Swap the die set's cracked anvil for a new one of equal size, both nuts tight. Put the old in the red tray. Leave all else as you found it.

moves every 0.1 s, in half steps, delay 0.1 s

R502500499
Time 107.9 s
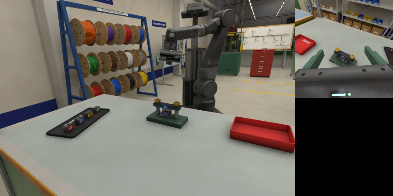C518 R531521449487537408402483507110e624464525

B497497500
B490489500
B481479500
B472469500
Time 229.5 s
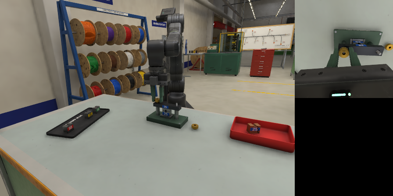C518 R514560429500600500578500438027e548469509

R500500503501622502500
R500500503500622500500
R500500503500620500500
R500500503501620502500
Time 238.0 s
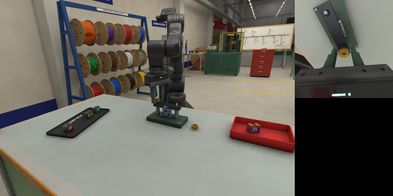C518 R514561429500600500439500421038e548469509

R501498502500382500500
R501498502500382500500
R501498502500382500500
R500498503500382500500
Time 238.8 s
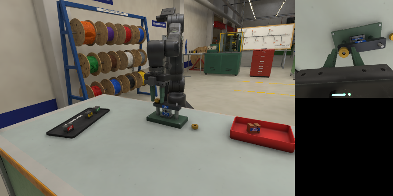C518 R514561429500600500590500456038e548469509

R501498502500382500500
R501498502500382500500
R501498502500382500500
R501498502500382500500
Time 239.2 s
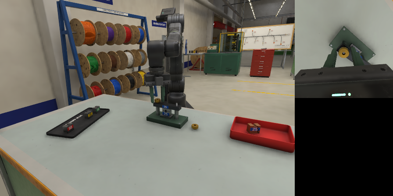C518 R514561429500600500591500541038e548469509

R501498502500380500500
R500498503500380500500
R500500503500382500500
R501500502500382500500
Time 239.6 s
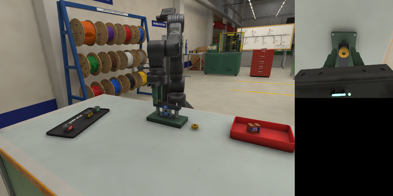C518 R514561429500600500526500597038e548469509

R502498503500382500500
R501498502500390500462
R501498502499430498500
R501498502499474498500
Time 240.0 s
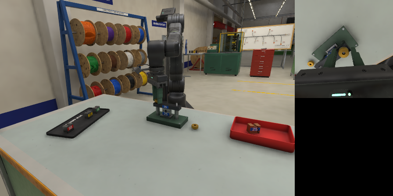C518 R514561429500600500448500585036e548469509

R500498503500496500500
hold
hold
R500498503500508500500
R501498502500548500500
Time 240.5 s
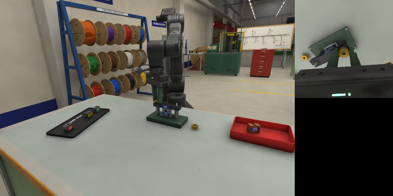C518 R514561429500600500444500583027e548469509

R501498502500590500500
R500498503500610500500
R500498503500614500500
R500498503501614502500
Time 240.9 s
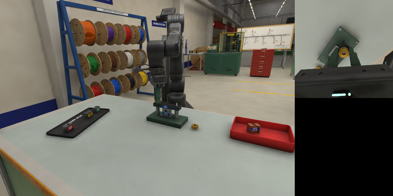C518 R514561429500600500506500600027e548469509

R500498503501614502500
R500498503500614500500
R501498504500614500500
R501498504500614500500
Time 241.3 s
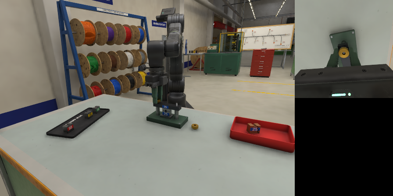C518 R514561429500600500579500562027e548469509

R501498504500614500500
R501498504500614500500
R501498504500614500500
R501498504500614500500
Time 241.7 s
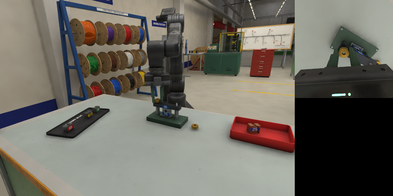C518 R514561429500600500598500482027e548469509

R501498504500614500500
R501498504500614500500
R502498503500614500500
R502498503500614500500
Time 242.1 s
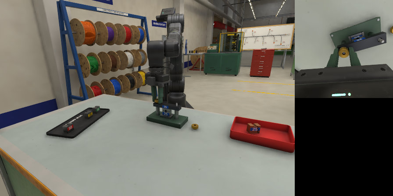C518 R514561429500600500551500414027e548469509

R502498503500614500500
R502498503500614500500
R502498503500614500500
R502498503500612500500
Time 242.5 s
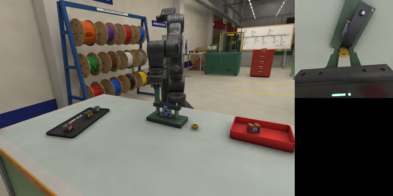C518 R514561429500600500470500405027e548469509

R502498503500612500500
R501498502500614500500
R501498502500612500500
R501498502500592500500
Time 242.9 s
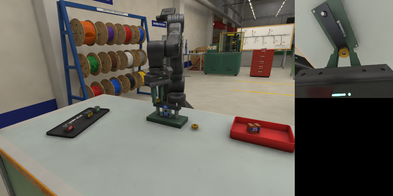C518 R514561429500600500409500458027e548469509

R501498504500566500500
R501498504500536500500
R501498502500516500500
hold
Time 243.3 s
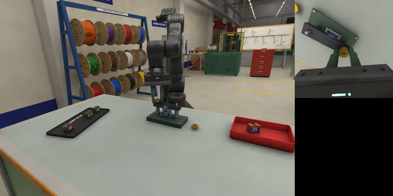C518 R514561430500600500400500497027e548469509

hold
R501498502500502500517
hold
hold
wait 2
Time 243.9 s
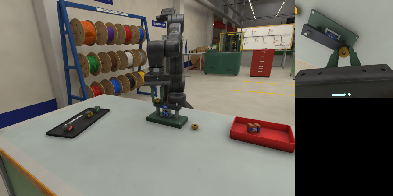C518 R514561430500600500400500498030e548469509

hold
hold
hold
R501482502498484501500
R506464498498464501500
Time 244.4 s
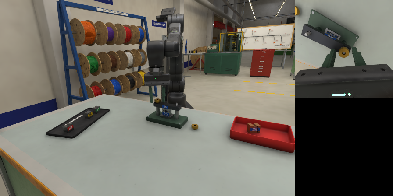C518 R514561429500600500400500497044e548469510

R526458485497438500500
R551466468496416501500
R565482457492406503500
R570492453489402506500
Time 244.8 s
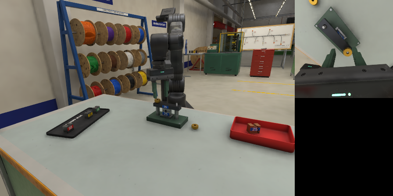C518 R521553425500600498414498449044e551469510

R572498452485400507500
R573498454482400509500
R573502454483400513500
R570508453483400518500
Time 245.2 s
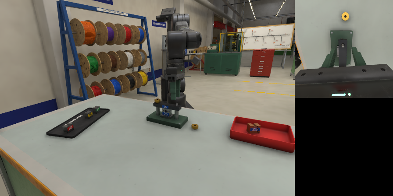C518 R537553414499599486471486405044e556469509

R564526458483402521500
R554544466483402523500
R537558476484404525500
R522564486487412525500
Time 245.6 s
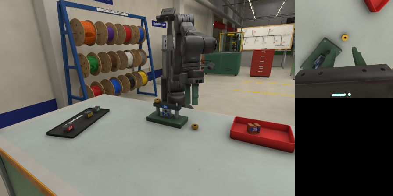C518 R550560405498596473545476414044e560470507

R509552495492432522500
R503532500494456515500
R500514503496478508500
hold
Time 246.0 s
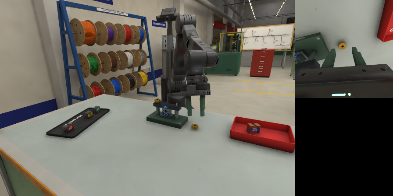C518 R552570404498594466580481443044e561471505

hold
hold
R500506500508488501500
R498514497518474507500
R497520492529452511500
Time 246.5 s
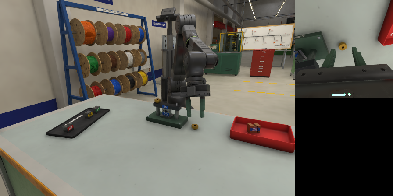C518 R552571404499595470585485449044e561472501

R495518494535432513500
R495518494535420509500
R496518495531416507500
R498520497519418505500
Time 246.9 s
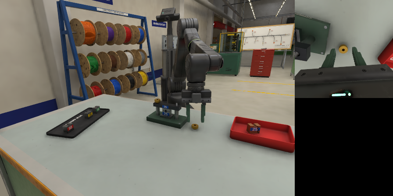C518 R551576402500600494600499495044e561480488

R499522496508422501500
R499520498503440500500
R498518501500462500460
R500510503500482500460
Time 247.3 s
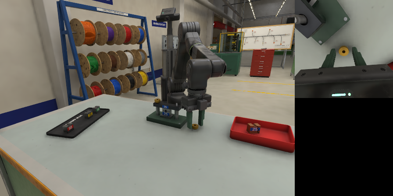C518 R550580401500600500590500544044e561483484

R500504503500494500460
hold
R501498502500500500460
hold
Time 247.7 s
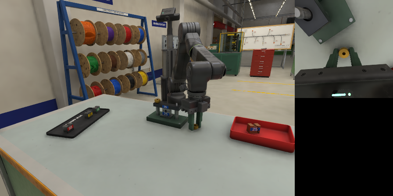C518 R550582401500600501587500549027e561483484

hold
hold
R500480503499486498500
R500460503499466498500
